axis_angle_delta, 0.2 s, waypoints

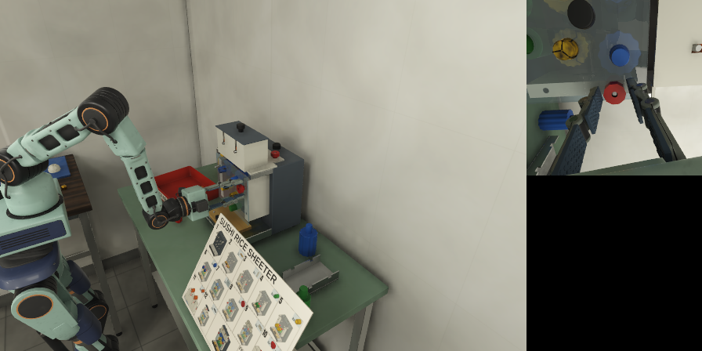R 610 -212 239, 100 1 0, 0 21 98, 41. Base. Camera 148 -1110 841, 47 74 -48, 84 -54 0

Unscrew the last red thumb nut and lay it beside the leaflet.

position: 0.0 0.0 0.1; rotation: 1.00 0.02 0.01 11.5; gripper: 2.3
base: 0.0 0.1 0.0
